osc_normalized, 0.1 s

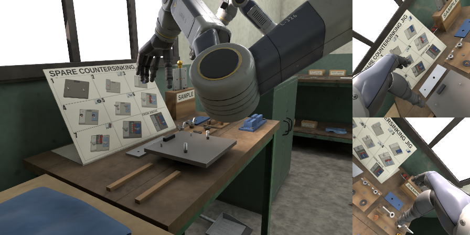R 516 -266 282, 0 0 -100, 100 0 0, 96, tips 15 -12 123, 21 106 124, 4 106 125, -13 107 122, -28 104 102. L 567 57 220, 9 0 -100, -81 58 -8, 96, tips 15 12 123, 21 -106 124, 4 -106 125, -13 -107 122, -28 -104 102. Base. Camera 241 707 296, 38 -89 -25, -92 -38 -4

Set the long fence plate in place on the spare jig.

[0.000, 0.000, 0.000, 0.000, 0.000, 0.000, -1.00, 0.000, 0.000, 0.000, 0.000, 0.000, 0.000, 0.000, 0.000, 0.000, 0.000, 0.000, 0.000, 0.000, 0.000, 0.000, -0.024, 0.018, -0.051, 0.001, 0.039, -0.001, -1.00, 0.000, 0.000, 0.000, 0.000, 0.000, 0.000, 0.000, 0.000, 0.000, 0.000, 0.000, 0.000, 0.000, 0.000, 0.000, 0.000, 0.000, 0.000]
